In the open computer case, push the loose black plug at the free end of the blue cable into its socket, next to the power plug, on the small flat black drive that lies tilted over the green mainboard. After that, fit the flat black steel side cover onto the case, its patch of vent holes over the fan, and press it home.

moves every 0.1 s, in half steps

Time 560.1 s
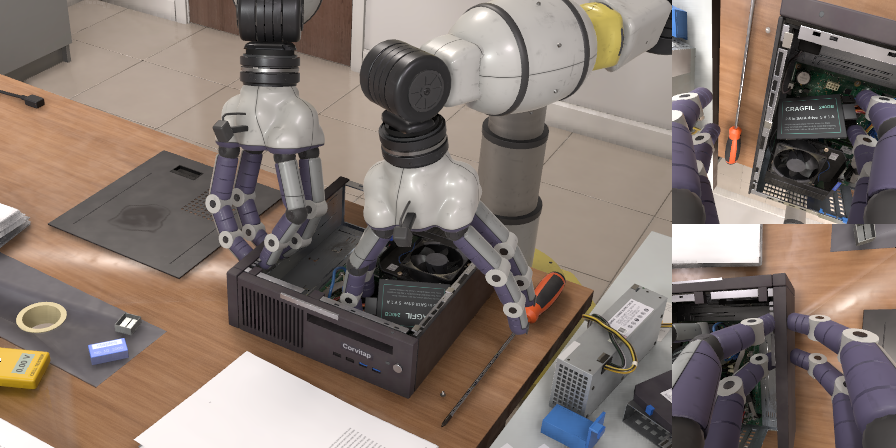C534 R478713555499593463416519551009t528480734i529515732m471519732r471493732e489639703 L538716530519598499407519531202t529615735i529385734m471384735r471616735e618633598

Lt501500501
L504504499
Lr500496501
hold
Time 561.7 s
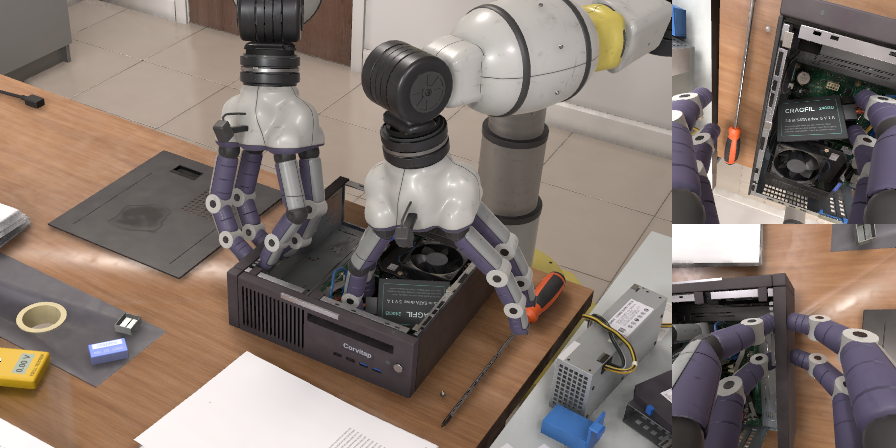C534 R478713555499593464416519551009t528480734i529515732m471520732r471493732e489639703 L538717530519598499407518531202t529615735i529385734m471384735r471615735e619634598

hold
hold
hold
hold
hold
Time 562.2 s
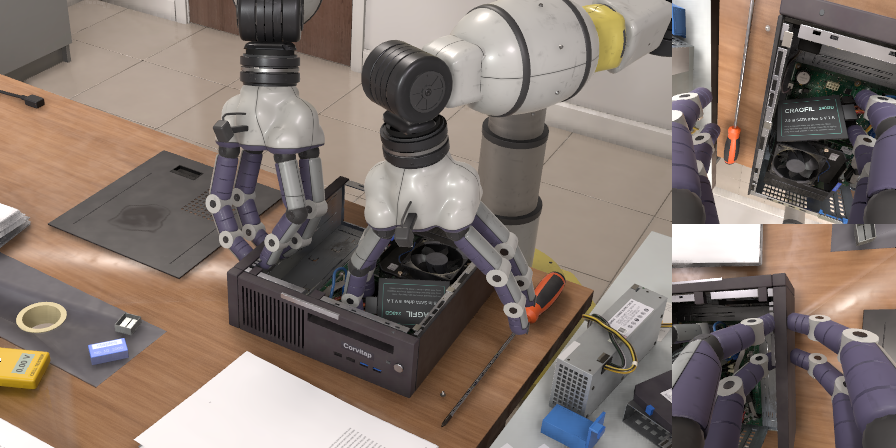C534 R478713555499593464416519551009t528480734i529515732m471520732r471493732e489639703 L538717530519598499407518531202t529615735i529385734m471384735r471616735e619634598

Lt501501499
hold
hold
hold
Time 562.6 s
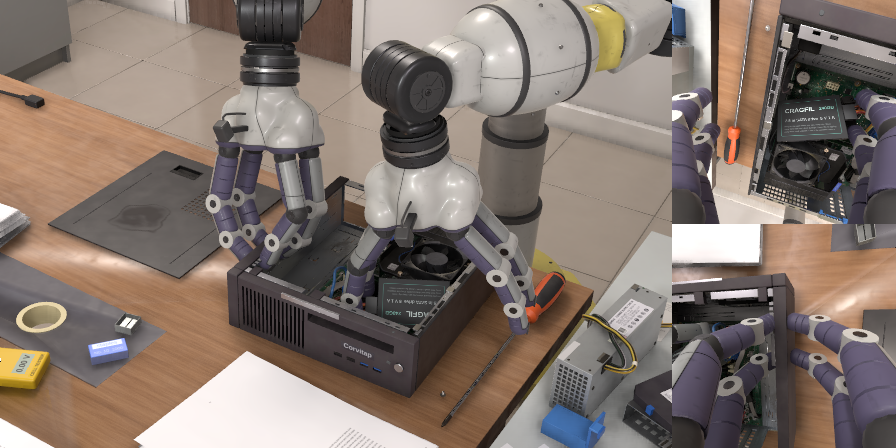C534 R478713555499593464416519551009t528480734i529515732m471520732r471493732e489639703 L538717530519598499407518531202t530615734i529385734m471384735r471616735e619634598

L504502502t500501500
R496500498 L506502501500504497500
hold
L506502501t499500500r500496501
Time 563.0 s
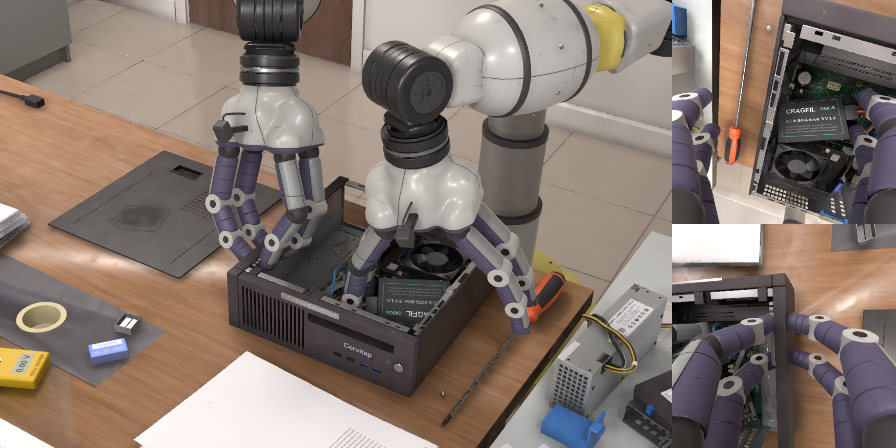C534 R478713555499593464416519551009t528480734i529515732m471519732r471493732e488639703 L538717530519598499407519530202t530616734i529385734m471384735r471616734e619634598

hold
L507502499
R494500499 Lt500499501r500495502
Rt501532484i500463480 Lt500498501r500494502
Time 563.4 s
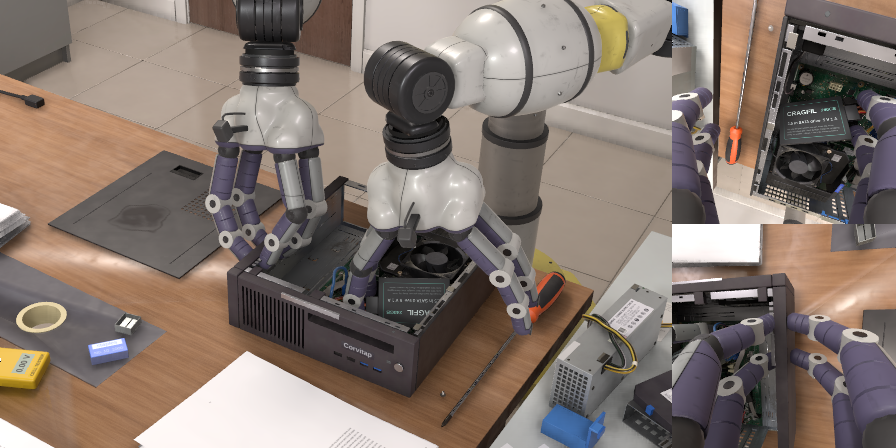C534 R478713555499593463416519551009t528480734i529515732m471519732r471493732e488639703 L539717530519598499407519530202t529617734i529385734m471384735r471617734e620634597

hold
hold
R496500498 Lt500498501r500494502
L501502502r500494502
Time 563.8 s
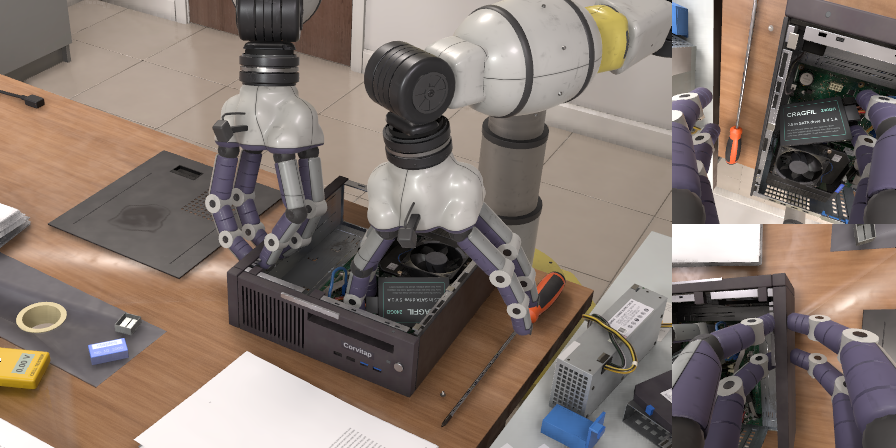C534 R478713555499593464416519551009t528480735i529515732m471519732r471493732e488639703 L539717530519598499407519530202t529616735i529385734m471384735r471616734e620634598

L500502500t500498501r500493503
R497500497 L500502500t500498500
L498500501
hold
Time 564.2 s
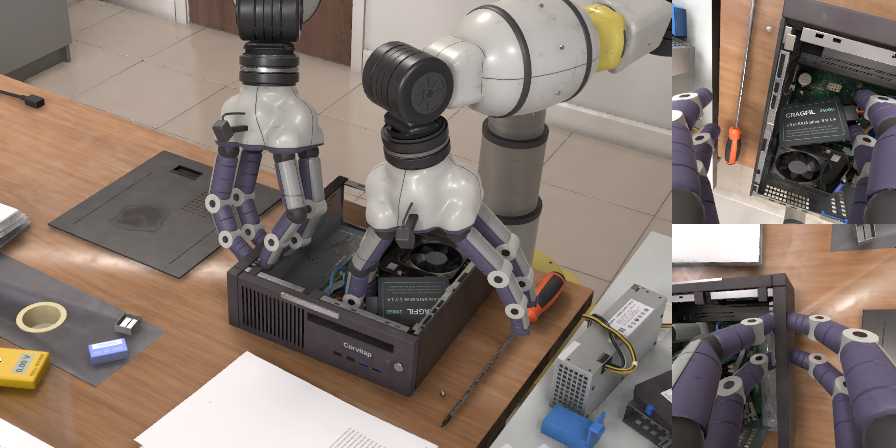C534 R478713555499593464416519551009t528480734i529515732m471520732r471493732e488639703 L538717530519598499407518531202t529614735i529385734m471384735r471614735e619634598

hold
R499500496 L500502500t500501500r500496501
L498502501
L498502501r500497501
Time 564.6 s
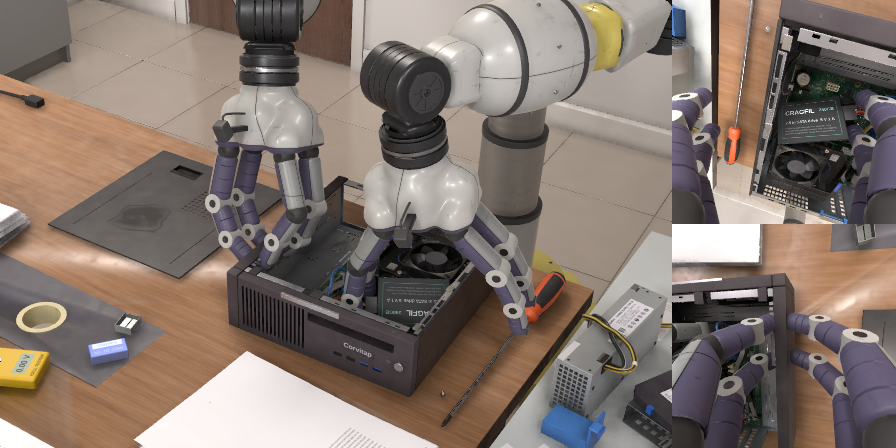C534 R477713555499593464416519551009t528480734i529515732m471520732r471493732e488639703 L538717530519598499407519531202t529615735i529385734m471384735r471613735e618633598

R500500497
L500500500500504500500r500498500
Lt500501499r500498500
L503502500r500499500
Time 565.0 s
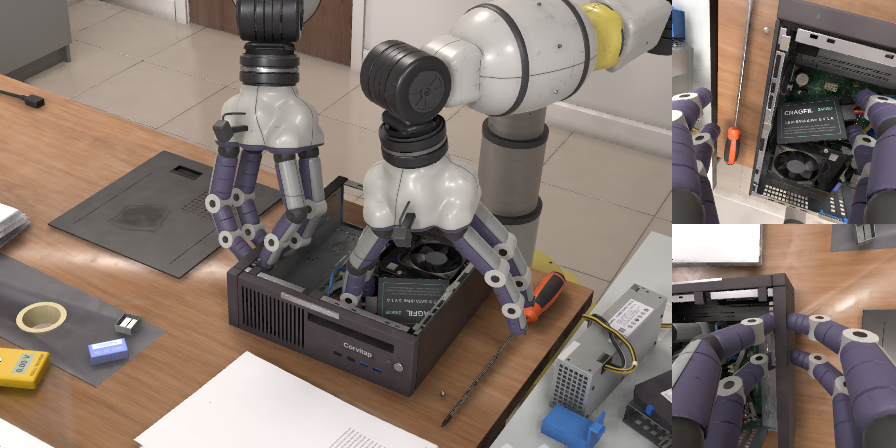C534 R478713555499593464416519551009t528480734i529515732m471520732r471493732e488639703 L537717530519598499407518531202t529615735i529385734m471384735r471613735e618633598

Lt500501500
L499494498500502497500r500499501
L497488497r500499501
L496484495499502496500
